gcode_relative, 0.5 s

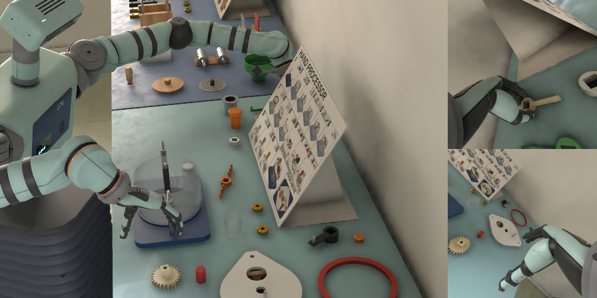R 541 -347 231, 0 0 -100, 91 42 0, 81, tips 13 -10 103, 18 89 104, 3 89 105. L 622 500 13, 0 0 -100, -82 57 0, 22, tips 13 -22 105, 20 -57 105, 5 -56 105. Base. Camera 1019 -1280 1082, -28 79 -55, 95 31 -4

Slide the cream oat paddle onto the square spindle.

T1 G91 G1 X0.3 Y0.2 Z-0.1
T2 G91 G1 X-0.5 Y-0.3 Z25.1 A0.0 B0.0 C0.0 S7.2
T2 M100 (thumb) 0.1 0.5 1.1
